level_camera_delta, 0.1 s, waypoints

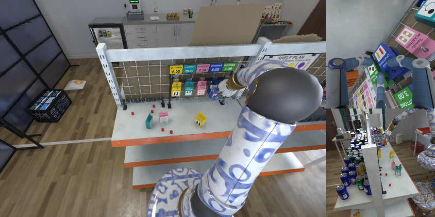R 328 498 584, 3 82 57, -13 -56 82, 35, tips 0 -27 133, 22 12 133, -21 12 133. Base. Camera 682, 0 73 68, 100 0 0

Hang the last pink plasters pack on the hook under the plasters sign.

R499497503504499504495t500503500i497499500m503499500 B501500500
